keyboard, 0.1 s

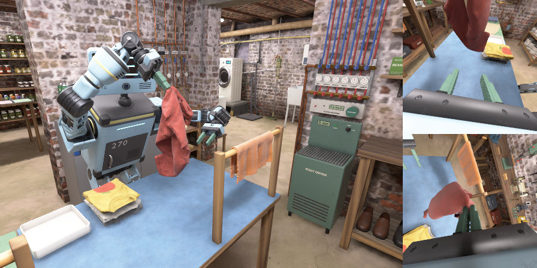R -131 111 885, 63 73 -27, 48 -63 -61, 4. L 13 414 1101, -51 46 -73, -78 12 62, 50. Base. Camera 1478, 0 32 95, 100 -1 0

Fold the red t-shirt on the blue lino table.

R> x4 B -2 14 0.0
